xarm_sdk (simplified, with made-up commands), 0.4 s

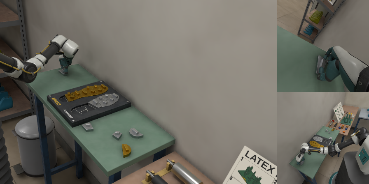R 632 -143 14, 4 5 -100, 65 76 6, 19, tips 17 22 107, 17 69 108, 6 44 74, -10 41 65, -22 39 59. Base. Camera -711 -1100 829, 81 29 -50, 37 -93 7
arm.set_servo_cartesian([631.5, -142.9, 14.1, 176.4, 0.0, 139.5])
arm.set_gripper_position(169)
arm.move_thumb(16.5, 22.4, 106.7)
arm.move_index(17.0, 69.0, 107.7)
arm.move_middle(6.5, 44.0, 74.1)
arm.move_ring(-9.8, 40.7, 65.5)
arm.move_little(-21.6, 38.5, 59.1)
base.move(0.0, 0.0, 0.0)

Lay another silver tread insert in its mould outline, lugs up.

arm.set_servo_cartesian([631.1, -142.8, 13.0, 176.4, 0.0, 139.5])
arm.set_gripper_position(33)
arm.move_thumb(16.5, 27.9, 104.6)
arm.move_index(18.1, 61.4, 104.5)
arm.move_middle(6.5, 44.0, 71.1)
arm.move_ring(-9.9, 40.7, 62.5)
arm.move_little(-20.6, 39.5, 57.1)
base.move(-0.1, 0.1, 0.0)
